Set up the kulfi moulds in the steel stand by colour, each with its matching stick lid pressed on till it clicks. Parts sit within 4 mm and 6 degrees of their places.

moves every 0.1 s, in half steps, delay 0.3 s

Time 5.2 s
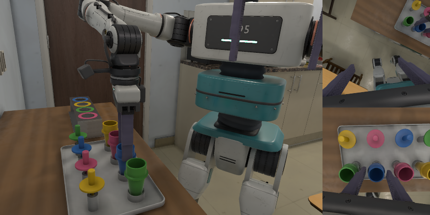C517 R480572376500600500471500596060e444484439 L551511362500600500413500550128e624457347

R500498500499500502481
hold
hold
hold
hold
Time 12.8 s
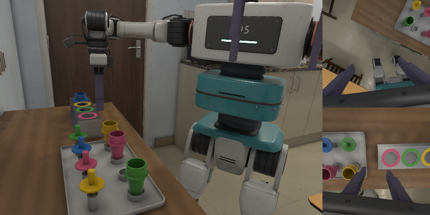C517 R452561426499600501471499596060e440498500 L551511362500600500413500550128e624457347

R528502458e491500454
R510500483e497500480
Re500498497
hold
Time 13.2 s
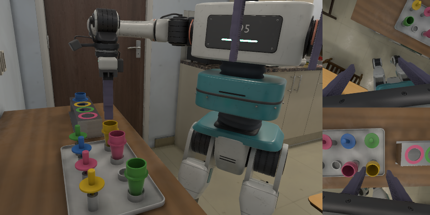C517 R461561412500600500471500596060e436498483 L551511362500600500413500550128e624457347

R500500500500500500500
hold
hold
R502526501
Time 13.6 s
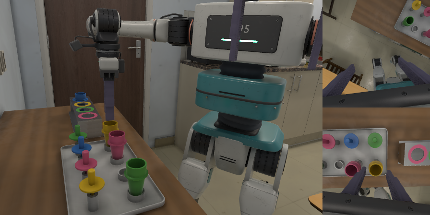C517 R461561412500600500471500596060e436498483 L551511362500600500413500550128e624457347

R503552500
R501552498
R501536498
R500518500
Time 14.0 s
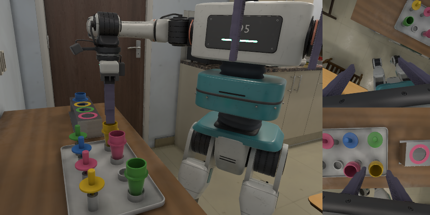C517 R462567412500600500471500596060e436499482 L551511362500600500413500550128e624457347

R500506500
hold
hold
R500500500500500500481
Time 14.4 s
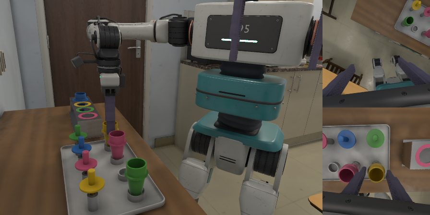C517 R462572412500600500471500596060e436501482 L551511362500600500413500550128e624457347

hold
hold
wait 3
R500482500500500500496
R500452500
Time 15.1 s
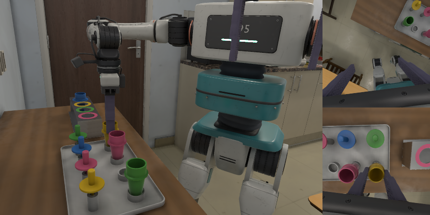C517 R462572412500600500471500596043e436501482 L551511362500600500413500550128e624457347

R498424503
R492410511
R483414527
R469428546
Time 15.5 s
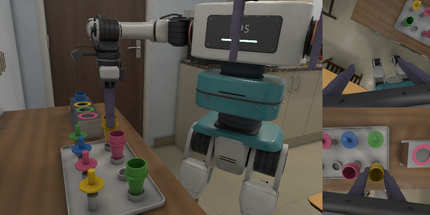C517 R461562412500600500471500596043e436499483 L551511362500600500413500550128e624457347

R456448564
R447470575
R444486580
R441496581
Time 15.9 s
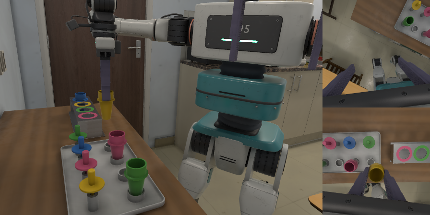C517 R455546421500600499471501596043e438495493 L551511362500600500413500550128e624457347

R441502581
R441504581e538512570
R441502581e541518560 Le500504500
R443502582e539514551
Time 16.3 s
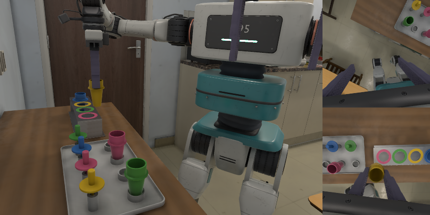C517 R442544439501600499471501596043e446497512 L551511362500600500413500550128e624457347

R443502582e539510546
R444502580
R448502571e531494532
R459502559e525480526 Le500496500
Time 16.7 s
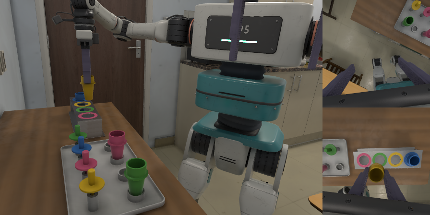C517 R429545457501600499471501596043e455500524 L551511362500600500413500550128e624457347

R472500539e517480517 Le499498502
R488500516e508492506
Re502496501
hold
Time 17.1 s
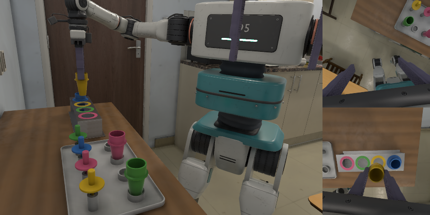C517 R420545470501600500471500596043e461497530 L551511362500600500413500550128e624457346

hold
R501530498
R502560497
R501576498
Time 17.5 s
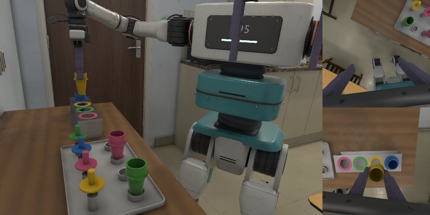C517 R420545471500600500471500596043e461497530 L551511362500600500413500550128e624457347

R500578500
R500568500
R500554500e504506505
R500540500
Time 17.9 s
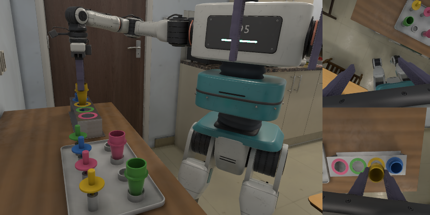C517 R420561470500600500471500596043e463496532 L551511362500600500413500550128e624457347

R500526500
R500514500
hold
hold
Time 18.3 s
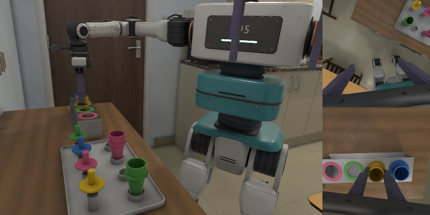C517 R420570470500600500471500596043e463496532 L551511362500600500413500550128e624457347

R500498500500500500517
hold
hold
hold
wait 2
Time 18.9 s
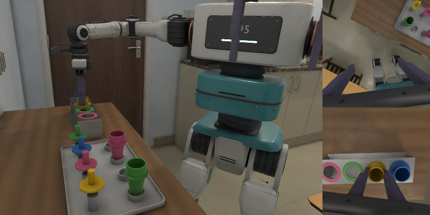C517 R420571470500600500471500596043e463496532 L551511362500600500413500550128e624457347

R501496498
R507470490
R515446476
R534450450
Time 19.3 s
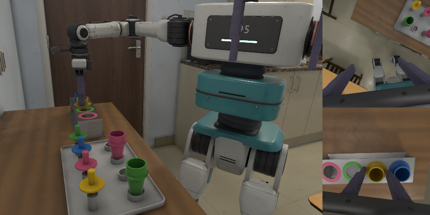C517 R420570470500600500471500596060e463496532 L551511362500600500413500550128e624457347

R550470425
R557488413
R558498411
R559500412
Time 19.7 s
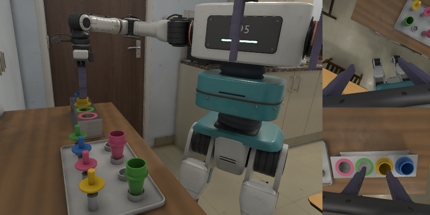C517 R427561460500600500471500596060e459496528 L551511362500600500413500550128e624457347

R559500412
R559502412
R559502409
R559502409
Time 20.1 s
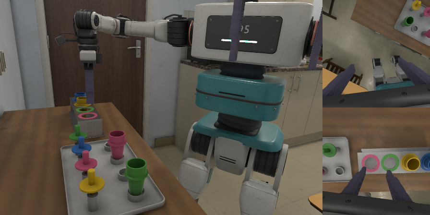C517 R440560440500600500471499596060e448497514 L551511362500600500413500550128e624457347

R558502411e465502402 Le500500500
R558502411
R558500411
R559500412
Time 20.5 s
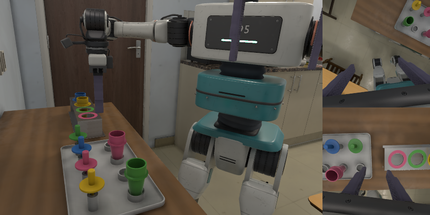C517 R453561420500600501471499596060e438499493 L551511362500600500413500550128e624457347

R557500415
R548502428
R536502444
R520500470
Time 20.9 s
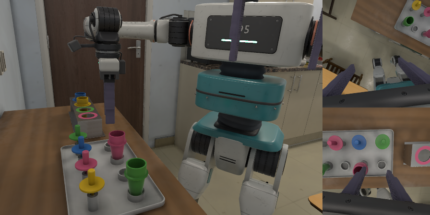C517 R466561401500600501471499596060e436499469 L551511362500600500413500550128e624457347

R507500490
hold
hold
R498526503
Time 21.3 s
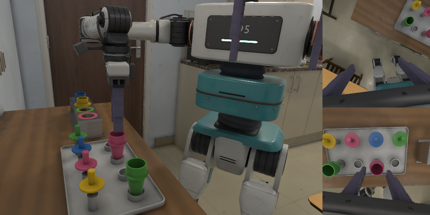C517 R471561393500600500471500596060e437500459 L551511362500600500413500550128e624457347

R496552505e500512507
R498552503
R499536502
R500520500
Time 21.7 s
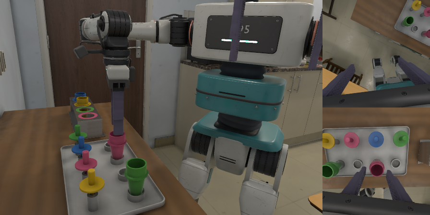C517 R471567394500600500471500596060e437502460 L551511362500600500413500550128e624457347

R500506500
hold
hold
R500500500500500500481
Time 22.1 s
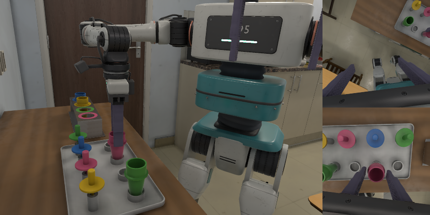C517 R471572394500600500471500596060e437503461 L551511362500600500413500550128e624457347

hold
hold
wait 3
R500480500500500500496
R500446500
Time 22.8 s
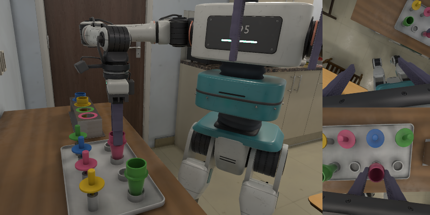C517 R471572394500600500471500596043e437503461 L551511362500600500413500550128e624457347

R495416506
R488402516
R475410534
R456430557
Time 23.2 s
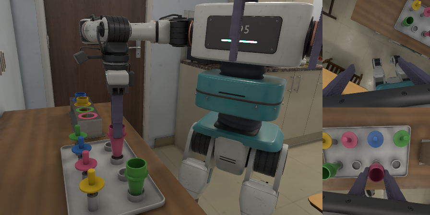C517 R470561394500600500471500596043e436500461 L551511362500600500413500550128e624457347

R441456573
R437480583
R435494586
R435500586
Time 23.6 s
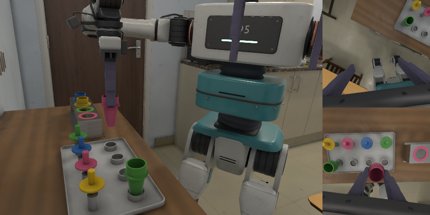C517 R461545406500600499471501596043e436495475 L551511362500600500413500550128e624457347

R435502586
R432504586
R438504578
R451502563
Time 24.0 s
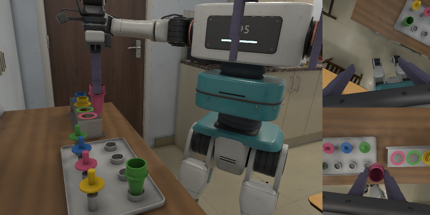C517 R447545425501600499471501596043e440496497 L551511362500600500413500550128e624457347

R469502542
R486500519
hold
hold
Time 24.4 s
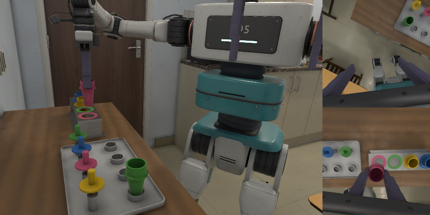C517 R436545439500600500471501596043e446497511 L551511362500600500413500550128e624457347

hold
R501530498
R501562498
R501576498
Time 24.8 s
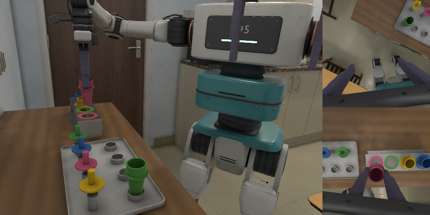C517 R436545439500600500471500596043e446497511 L551511362500600500413500550128e624457347

R500576500
R500568500
R500556500
R500540500
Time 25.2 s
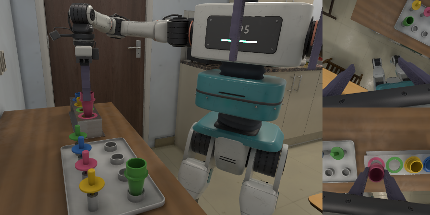C517 R436561439500600500471500596043e447497513 L551511362500600500413500550128e624457347

R500526500
R500514500
hold
hold
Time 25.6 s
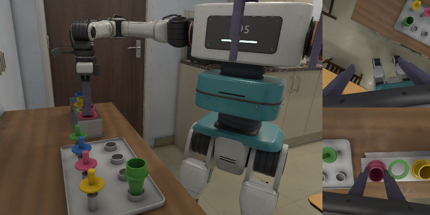C517 R436570439500600500471500596043e447497513 L551511362500600500413500550128e624457347

R500500500500498500517
hold
hold
hold
hold
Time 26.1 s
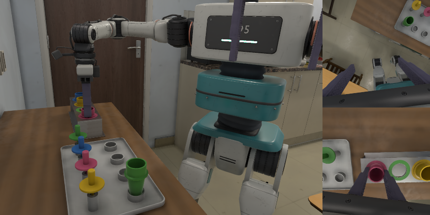C517 R436571439500600500470500596043e447497513 L551511362500600500413500550128e624457347

hold
R501494498
R504470491
R513448479
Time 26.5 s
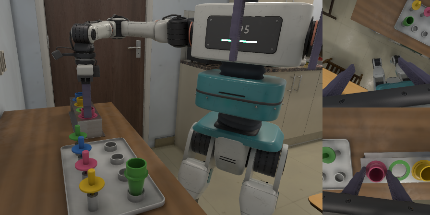C517 R436571439500600500470500596060e447497513 L551511362500600500413500550128e624457347

R529450454
R545468431
R553486417e465502420 Le500500500
R554496416
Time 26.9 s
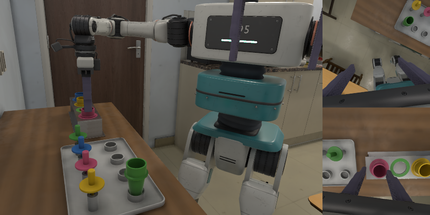C517 R439562434500600500471500596060e445498509 L551511362500600500413500550128e624457347

R554498416
R556502417
R554502416
R554502416
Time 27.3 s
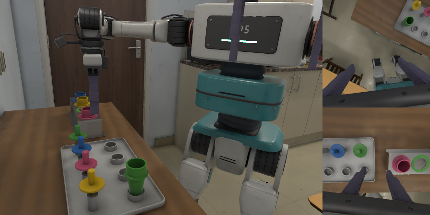C517 R451560416500600501470499596060e437498489 L551511362500600500413500550128e624457347

R554500416
R556500417e508496402
R556502417e515494405
R554502416e521496407
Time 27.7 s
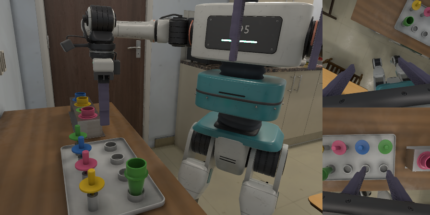C517 R463560397500600501471499596060e436499466 L551511362500600500413500550128e624457347

R554500416
R554500416
R554500416
R552500419
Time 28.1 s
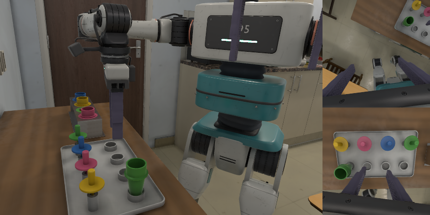C517 R475561378500600501471499596060e441498444 L551511362500600500413500550128e624457347

R544502433
R532502449
R517500473
hold
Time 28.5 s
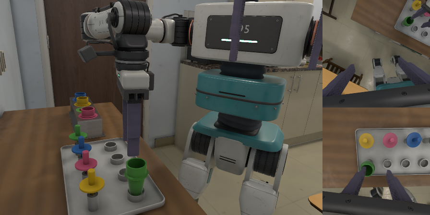C517 R487561361500600501471499596060e451498426 L551511362500600500413500550128e624457347

R498500499
R498500499
R500504500
R497526500
